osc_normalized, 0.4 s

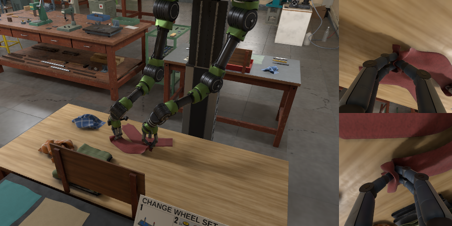R 482 -372 828, 2 3 -100, 53 85 4, 0, tips 0 -9 146, 12 5 147, -12 6 147. L 511 -125 868, -1 3 -100, 35 -94 -3, 0, tips 0 7 146, 12 -4 147, -12 -3 147. Base. Camera 1589 392 1832, -79 -30 -53, -37 93 3

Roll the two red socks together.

[-0.019, 0.029, 0.146, 0.000, 0.000, 0.000, 1.00, 0.000, 0.000, 0.000, 0.000, 0.000, 0.000, 0.000, 0.000, 0.000, -0.094, 0.018, 0.069, 0.000, 0.000, 0.000, 1.00, 0.000, 0.000, 0.000, 0.000, 0.000, 0.000, 0.000, 0.000, 0.000, 0.000, 0.000, 0.000]
